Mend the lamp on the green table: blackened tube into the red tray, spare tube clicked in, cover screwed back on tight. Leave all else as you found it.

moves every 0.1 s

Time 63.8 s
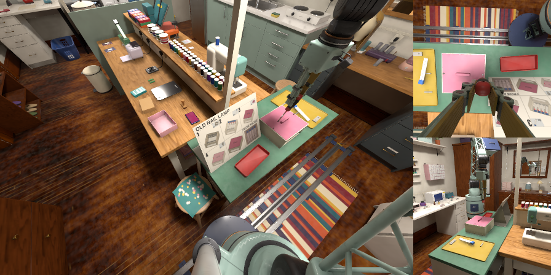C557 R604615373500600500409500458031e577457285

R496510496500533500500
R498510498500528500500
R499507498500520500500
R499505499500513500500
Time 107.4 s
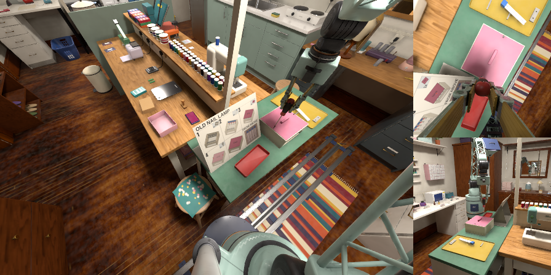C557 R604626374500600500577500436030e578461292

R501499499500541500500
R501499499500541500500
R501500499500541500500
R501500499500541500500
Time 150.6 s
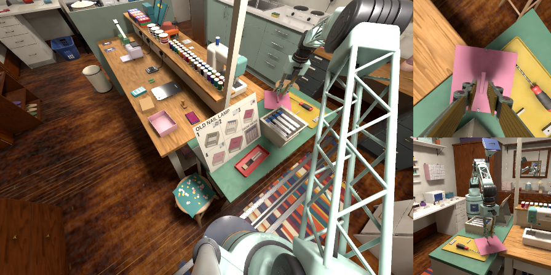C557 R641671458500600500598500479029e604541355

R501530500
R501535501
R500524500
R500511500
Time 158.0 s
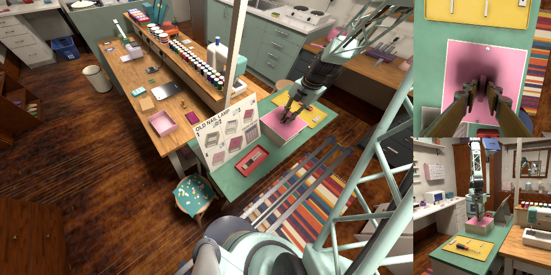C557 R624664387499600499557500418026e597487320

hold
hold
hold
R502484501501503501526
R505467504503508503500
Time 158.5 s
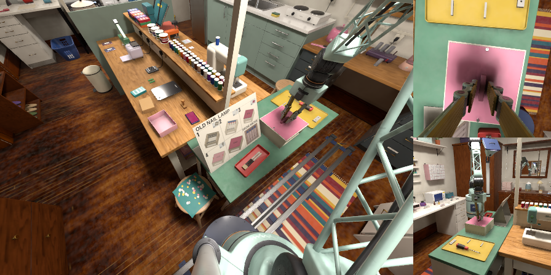C557 R624660387499600501555501416034e597485319

R515457510506519508500
R525462518508528513500
R536473526509532516500
R542484530509532518500
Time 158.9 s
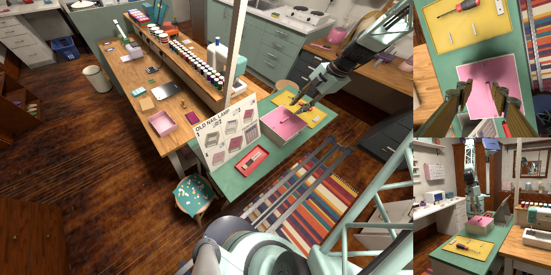C557 R635646396485598514517517403052e605480310

R545496533509530519500
R547501533509527519500
R546502533509524519500
R546503533509522519500
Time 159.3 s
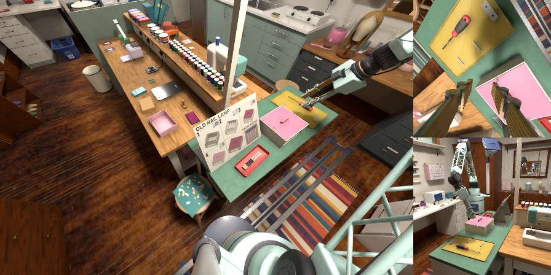C557 R654645409469590531476524406052e624491311

R546504534510519519500
R546504533511517519500
R546508533512516520500
R545513532513516521500
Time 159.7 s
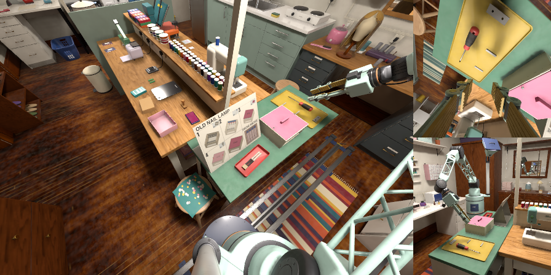C557 R673648423455575548448522417052e644509313

R541521529513516522500
R536527526513515522500
R530533522513514522500
R525538518512513521500
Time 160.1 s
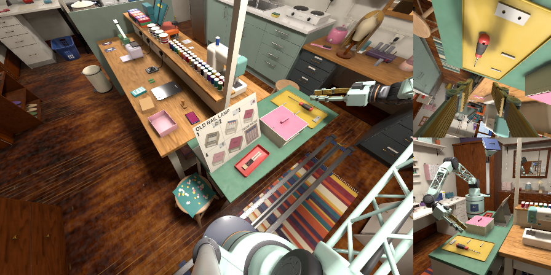C557 R686659433446553565429513431052e663535315

R519539513511512520500
R513538509510510517500
R508533506508508514500
R506525504506506510500
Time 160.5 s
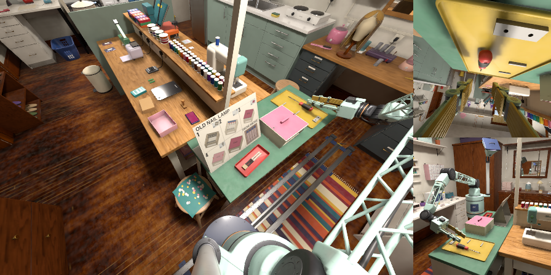C557 R691673436444535575420502440052e673560316

R504517502504504507500
R502510501
R500505501502502502500
R499502500
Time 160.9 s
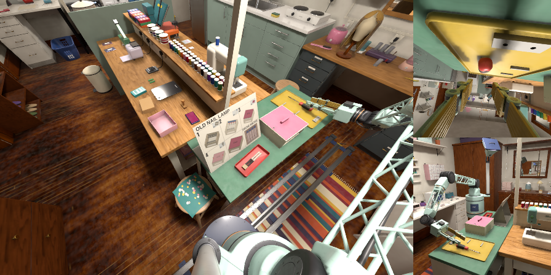C557 R692676437445529578418500442052e675568317

R500502500500501500500
hold
hold
R501511500
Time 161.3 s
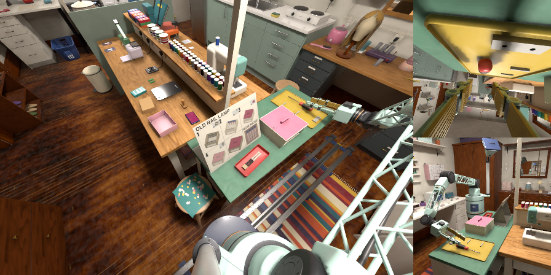C557 R692677437445529578418500443052e675568317

R501521500
R501524500
R501517500
R501513500
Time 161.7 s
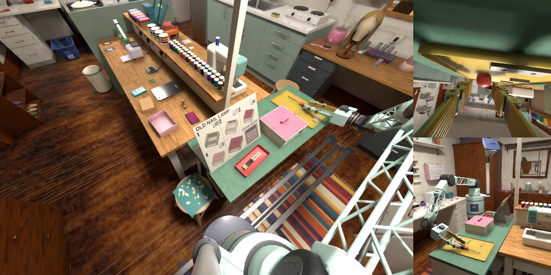C557 R693685437445529578418500442052e676576317

R500513500
hold
R500503500
hold
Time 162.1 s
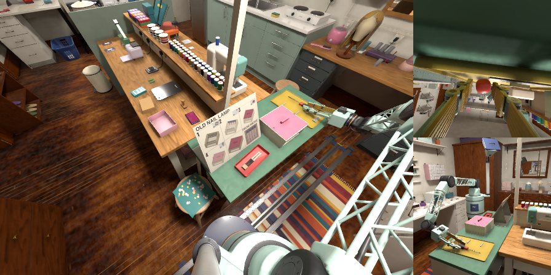C557 R693688437445529578418500442052e677578318

hold
hold
R500500500500500500460
R500500500500500500460
R500500499500500500460
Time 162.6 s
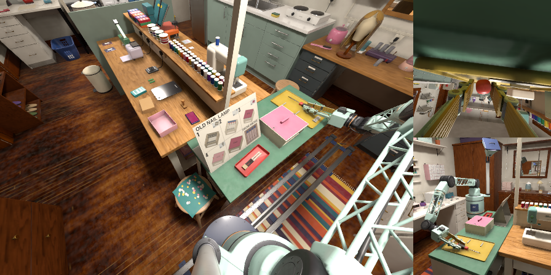C557 R693688437445529578418500443038e677578318

R500500499500500500460
R500500500500500500467
hold
hold
hold
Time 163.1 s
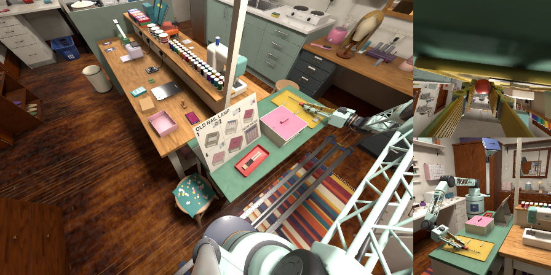C557 R693688437445529578418500442032e677578318

R500490501499499495500
R502479503499497487500
R506468506502489472500
R510465508505480459500
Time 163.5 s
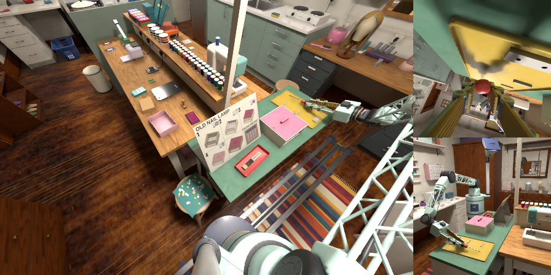C557 R694679439447541574427523435032e674567318

R510463511508474453500
R508461513509472452500
R503462516509469454500
R499463517508467455500
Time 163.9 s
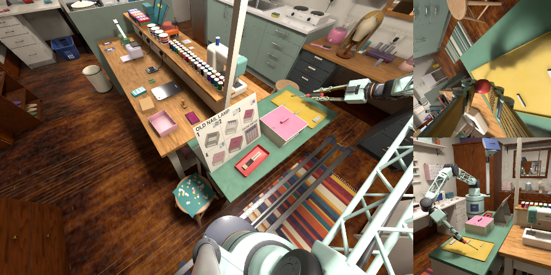C557 R697664444454565560490563423032e665551321

R494465519507465457500
R490466518507462459500
R487465517506460462500
R486462514505458466500
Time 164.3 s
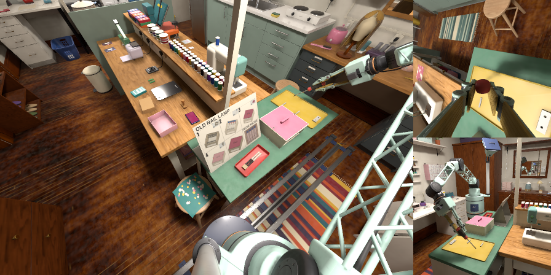C557 R692649451466582545564556446032e652538327

R486455508506457471500
R488447503506456476500
R488444498506455480500
R486446495505454482500
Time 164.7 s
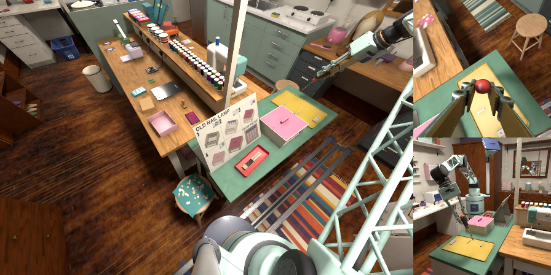C557 R687628451472590533596529504032e643531330

R481452489504454484500
R477458483503455486500
R474467476502455487500
R470475471501456489500
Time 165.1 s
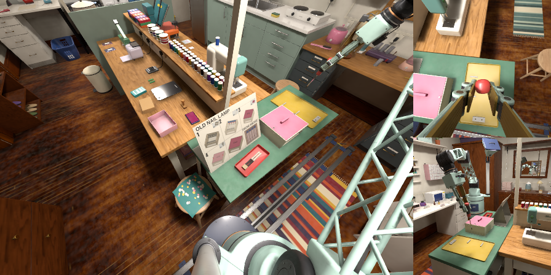C557 R677612444474594521577507564032e635521329

R466484465500457491500
R464491460499457492500
R462496457499457493500
R463498456498457494500
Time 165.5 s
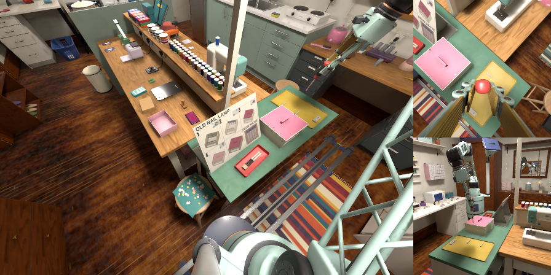C557 R663609427477597509526498596032e623503323

R464498454497457496500
R466499454497456497500
R469503456497455499500
R473507461496456500500
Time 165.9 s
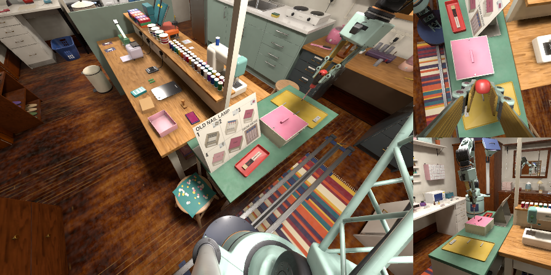C557 R649610409481598495464498593032e612489316

R482516474496461501500
R491522486496468502500
R497521495496477502500
R498516497497484502500
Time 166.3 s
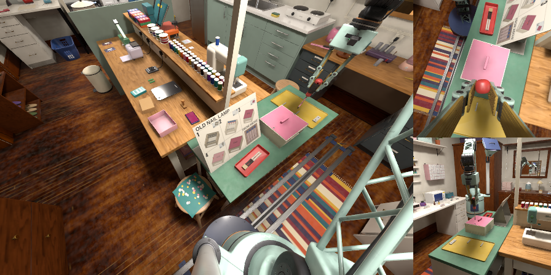C557 R645617403484597483429500570032e609490319

R499508498499491501500
R500504499500495500500
hold
R500501500
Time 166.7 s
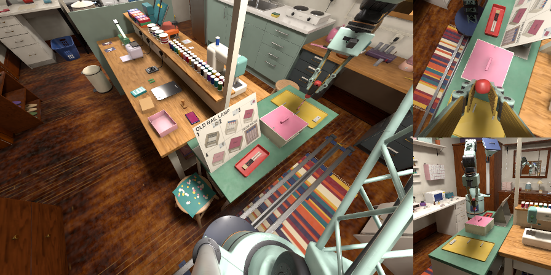C557 R645619403485597482424500565032e609492321

hold
hold
R501506500
R502512500
R503516501
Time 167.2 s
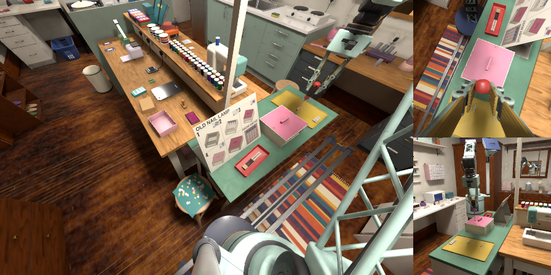C557 R646621403485597482424500565032e609493322

R503515501
R502511501
R501509500
R500506500
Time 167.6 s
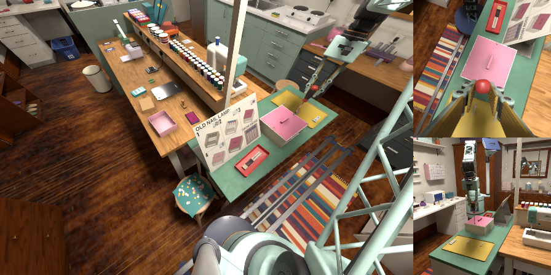C557 R647626404485597482424500565032e611496323

R500507500
hold
hold
hold
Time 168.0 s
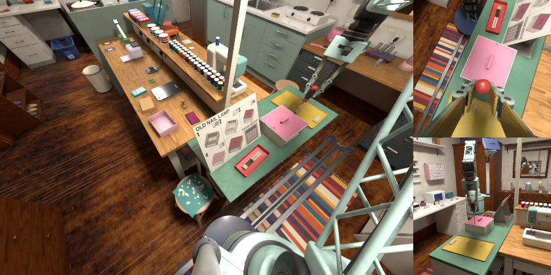C557 R647626404484597481424500565032e611496324

R499503500
R499500500
R498498498
R498498497501500500500
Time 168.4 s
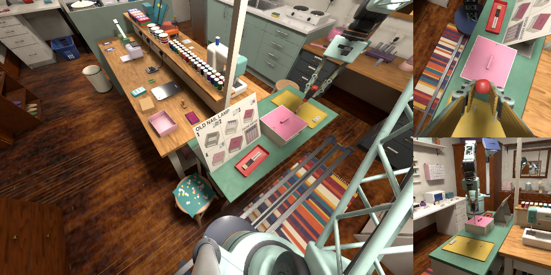C557 R646626403485597482424500565032e610495323

R498500498
R499502500
R500504501
R501505500
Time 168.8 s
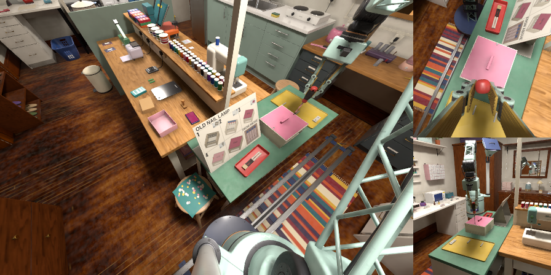C557 R646627403485597482424500565032e610495323

R500504500
hold
hold
R500504500503500498500
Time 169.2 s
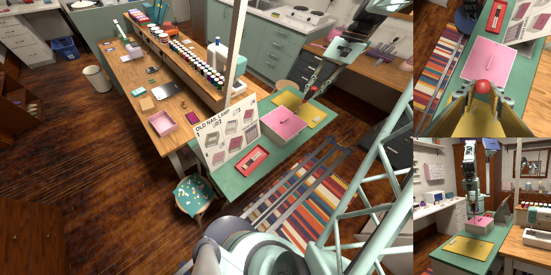C557 R646627403485597482424500565032e610495323

R499504499506500495500
R499504499508500493500
R498504499508500493500
R499504499508500493500
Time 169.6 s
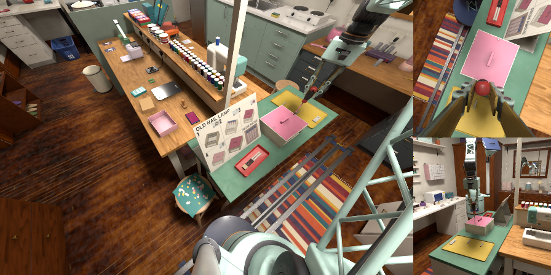C557 R645627403492599491424500565032e606488318

R498504498508500493500
R499504499507500494500
R499503499505500495500
R498503499503500497500
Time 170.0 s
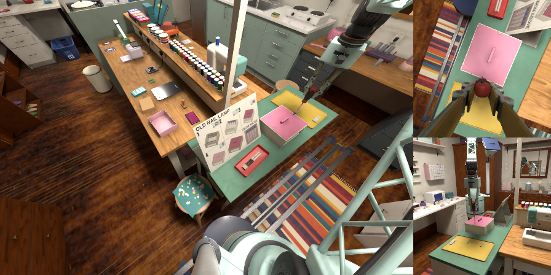C557 R645627402499600498424500565031e602481313

R497503497502503498500
R497503498501517499500
R498504499500532500500
R499504500499541501500
